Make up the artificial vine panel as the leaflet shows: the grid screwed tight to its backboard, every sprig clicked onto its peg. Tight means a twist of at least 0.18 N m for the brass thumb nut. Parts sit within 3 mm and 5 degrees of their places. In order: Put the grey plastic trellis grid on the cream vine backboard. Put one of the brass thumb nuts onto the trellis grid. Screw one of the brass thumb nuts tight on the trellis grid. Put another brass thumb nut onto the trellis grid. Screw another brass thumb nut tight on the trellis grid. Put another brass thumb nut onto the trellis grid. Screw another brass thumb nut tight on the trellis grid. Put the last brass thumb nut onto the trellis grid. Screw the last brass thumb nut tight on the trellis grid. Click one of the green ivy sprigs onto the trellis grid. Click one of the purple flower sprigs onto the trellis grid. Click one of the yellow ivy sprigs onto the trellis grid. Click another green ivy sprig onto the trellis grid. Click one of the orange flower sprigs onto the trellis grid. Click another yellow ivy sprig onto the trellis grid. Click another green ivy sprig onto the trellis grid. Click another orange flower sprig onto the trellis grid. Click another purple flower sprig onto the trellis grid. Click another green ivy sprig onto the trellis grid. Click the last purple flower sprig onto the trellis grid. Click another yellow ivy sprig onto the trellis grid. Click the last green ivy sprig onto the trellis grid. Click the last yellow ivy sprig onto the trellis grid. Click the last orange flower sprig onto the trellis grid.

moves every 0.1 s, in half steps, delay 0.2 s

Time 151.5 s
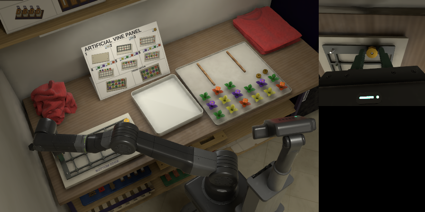C552 R363867467500600500437500578035e451792442

R504498500500394500500
R504498500500400500500
R503496499500438500500
R503498499500478500500
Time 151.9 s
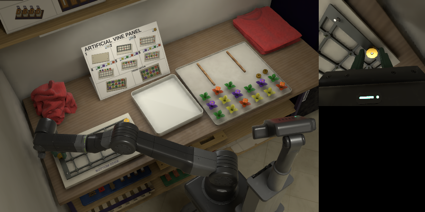C552 R363867467500600500401500512035e451792442

R503498499
R503498499500500500484
hold
hold
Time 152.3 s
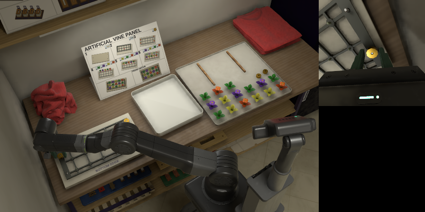C552 R363867467500600500400500493035e451792442

hold
hold
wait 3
R503496499500534500500
R503496499500562500500
